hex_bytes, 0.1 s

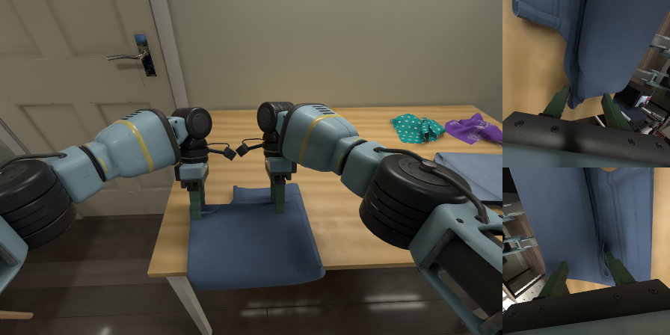R 65 453 359, 3 88 -48, -5 48 88, 65. L -129 458 342, 2 88 -47, 6 -48 -88, 57. Base. Head 0 43. Camera 1286, 0 68 73, 100 0 0

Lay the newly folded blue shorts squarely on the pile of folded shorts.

7F77E47E37CC7FC80059A8018177D183580380358E800800800800800
